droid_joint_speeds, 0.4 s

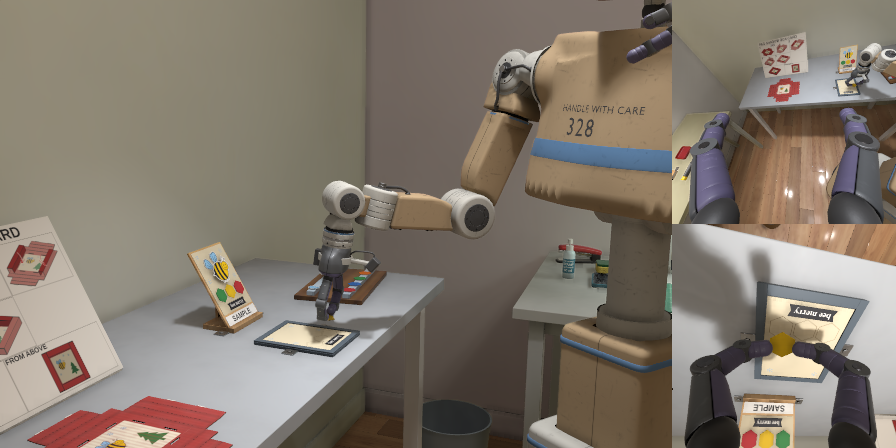R joints 17 5 9 88 0 -98 -52, 425 -370 37, 12 -6 -99, 74 67 5, 20, tips 0 -20 130, 0 16 130. L joints 95 71 -24 142 -79 19 -148, 347 237 537, 68 -58 -46, -71 -67 -21, 126, tips 0 75 146, 0 -74 147. Torso joints 633. Base. Camera 1108 801 484, -51 -84 -19, -86 52 0

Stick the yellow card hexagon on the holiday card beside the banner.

[0.35, -0.03, -0.05, -0.59, 0.11, -0.02, 0.19, 0.96, 0.000, 0.000, 0.000, 0.000, 0.000, 0.000, 0.00, 0.00, 0.00, 0.01, 0.00, 0.00, 0.01, 0.00, 0.000, 0.000, 0.000, 0.000, 0.000, 0.000, 0.000, 0.000, 0.000, 0.000]
